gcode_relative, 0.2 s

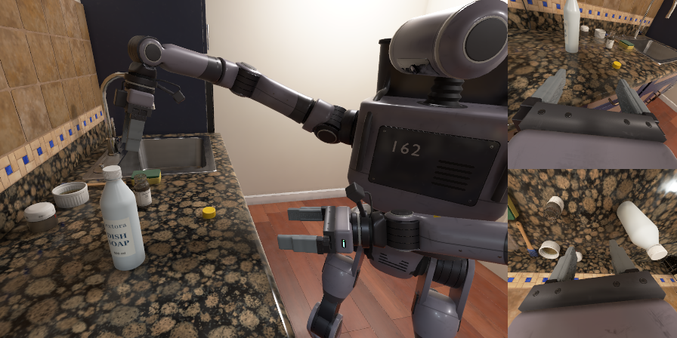R 482 -603 235, 27 -12 -96, 44 90 1, 61. L 400 -212 103, 26 -94 -21, -97 -26 -1, 94. Camera 825 -38 425, -78 -49 -39, -54 84 3

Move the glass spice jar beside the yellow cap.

T1 G91 G1 X-29.0 Y-30.5 Z-31.3 A0.2 B0.6 C2.1 S60.6
T2 G91 G1 X-0.1 Y-0.1 Z0.0
